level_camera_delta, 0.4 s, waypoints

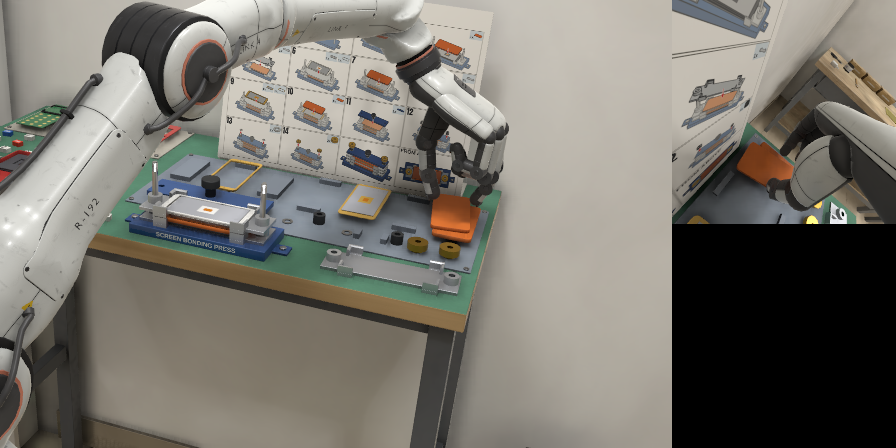R 222 469 1136, -1 100 0, 99 1 -14, 25, tips 21 34 177, 22 99 178, 9 62 106, -14 57 94, -31 56 85. Base. Camera 523, 4 43 90, 100 -9 0

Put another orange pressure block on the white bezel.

R500517501500501499499t500500500i500499500m500500500r500500500l501500499 B500500500
